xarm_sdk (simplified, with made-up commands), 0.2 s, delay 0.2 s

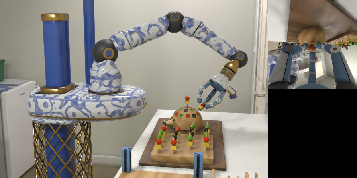R 483 5 98, -55 -46 -70, 14 -88 46, 24, tips 0 -20 146, 17 10 146, -18 10 146. Base. Camera 558 -1656 503, -22 96 -20, 98 22 -1
arm.set_servo_cartesian([482.7, 4.6, 98.2, 146.6, 33.1, -10.6])
arm.set_gripper_position(145)
arm.move_thumb(0.0, -20.2, 146.1)
arm.move_index(17.3, 10.0, 146.1)
arm.move_middle(-17.8, 9.8, 146.3)
base.move(0.0, 0.0, 0.0)

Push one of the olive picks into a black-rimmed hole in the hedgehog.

arm.set_servo_cartesian([498.5, 2.2, 121.1, 150.9, 30.1, -8.3])
arm.set_gripper_position(151)
arm.move_thumb(0.0, -20.8, 146.0)
arm.move_index(17.3, 9.9, 146.1)
arm.move_middle(-18.2, 9.8, 146.3)
base.move(-0.1, -0.1, 0.0)
